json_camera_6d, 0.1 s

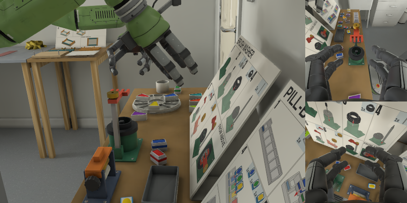R 57 -63 631, 60 69 41, 27 31 -91, 40, tips 18 -28 146, 18 28 146, -18 28 146, -18 -28 147. L -71 -99 856, -11 76 -64, -99 0 17, 63, tips 19 40 147, 18 -39 147, -18 -39 147, -18 39 146. Base. Camera 1197, -5 -94 -34
{"right": {"position": [0.057, -0.063, 0.631], "rotation": [0.757, -0.654, 0.000, 0.269, 0.312, -0.911], "gripper": 0.040, "thumb": [0.018, -0.028, 0.146], "index": [0.018, 0.028, 0.146], "middle": [-0.018, 0.028, 0.146], "ring": [-0.018, -0.028, 0.147]}, "left": {"position": [-0.071, -0.099, 0.856], "rotation": [-0.130, -0.645, -0.753, -0.986, 0.002, 0.169], "gripper": 0.063, "thumb": [0.019, 0.040, 0.147], "index": [0.018, -0.039, 0.147], "middle": [-0.018, -0.039, 0.147], "ring": [-0.018, 0.039, 0.146]}, "base": [0.000, 0.000, 0.000]}

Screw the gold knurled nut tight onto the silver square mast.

{"done": true}
